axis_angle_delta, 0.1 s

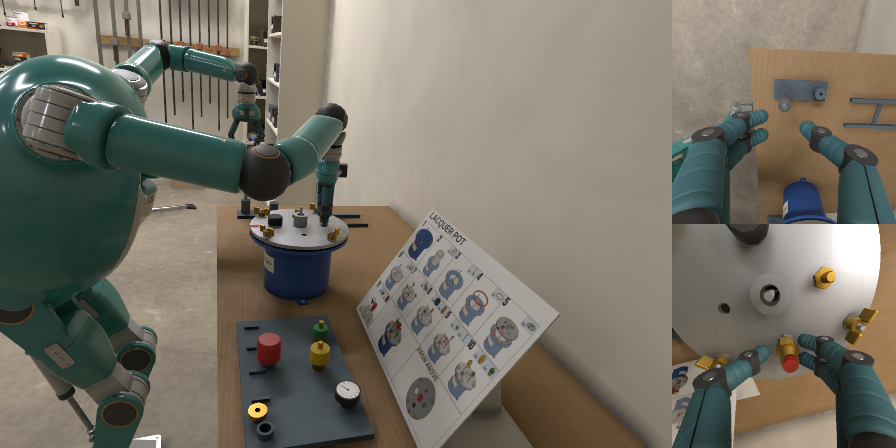R 556 -72 195, 4 7 -100, 23 97 7, 30, tips 0 -24 145, 12 23 147, -12 23 147. L 395 423 249, 1 0 -100, 100 -1 1, 34, tips 0 26 145, 12 -25 147, -12 -25 146. Base. Camera 296 -1024 561, 27 89 -37, 96 -26 9

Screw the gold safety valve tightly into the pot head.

right position: 0.1 0.1 0.1; rotation: 0.00 0.00 1.00 6.5; gripper: 3.0; thumb: 0.0 0.0 0.0; index: 0.0 0.1 0.0; middle: 0.0 0.0 0.0
left position: 0.0 0.0 0.0; gripper: 3.4; thumb: 0.0 0.0 0.0; index: 0.0 0.0 -0.1; middle: 0.0 0.0 0.0
